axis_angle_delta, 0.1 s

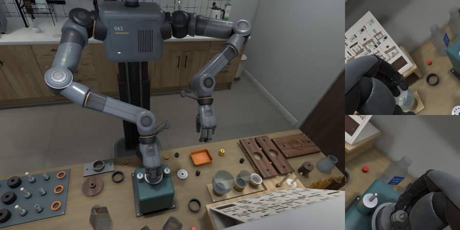R 613 13 205, 0 0 -100, 100 3 0, 16, tips 17 29 123, 25 61 124, 6 62 124, -13 42 57. L 530 230 294, 0 0 -100, -100 -2 0, 36, tips 17 -20 123, 26 -73 124, 6 -73 124, -13 -40 66. Base. Camera 1033 -77 915, -70 23 -68, 24 97 8

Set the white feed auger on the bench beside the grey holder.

right position: 0.0 0.0 0.9; gripper: 0.1; thumb: 0.1 0.5 -0.1; index: 0.0 -0.3 -0.1; middle: 0.0 -0.3 -0.1; ring: 0.0 0.0 0.0
left position: 0.0 0.0 0.0; gripper: 3.7; thumb: 0.0 0.0 0.0; index: 0.0 0.1 0.0; middle: 0.0 0.0 0.0; ring: 0.0 0.0 -0.1
base: 0.0 0.0 0.0
